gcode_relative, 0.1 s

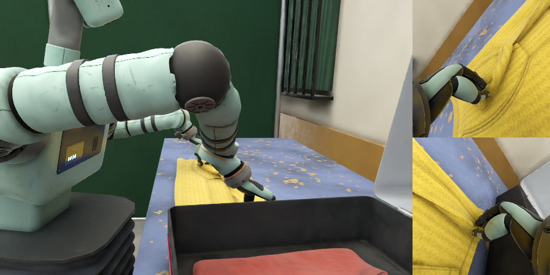R 510 46 26, 1 -6 -100, 99 12 0, 10, tips 13 29 104, 18 51 105, 3 52 105. L 326 517 31, 2 0 -100, -98 -20 -2, 7, tips 13 -31 104, 18 -50 105, 4 -50 105. Base. Camera 457 -615 352, -11 98 -19, 99 11 2

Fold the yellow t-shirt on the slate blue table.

T1 G91 G1 X-0.5 Y0.7 Z0.3 A0.1 B0.6 C0.0 S23.2
T1 M100 (thumb) 0.2 -2.9 -0.7
T1 M100 (index) 0.0 4.0 -0.5
T1 M100 (middle) -0.3 5.0 -0.7
T2 G91 G1 X-0.2 Y-0.2 Z-0.6 A0.4 B0.6 C-0.1 S21.3
T2 M100 (thumb) 0.2 3.6 -0.2
T2 M100 (index) -0.3 -5.0 0.5
T2 M100 (middle) 0.3 -4.0 -0.4
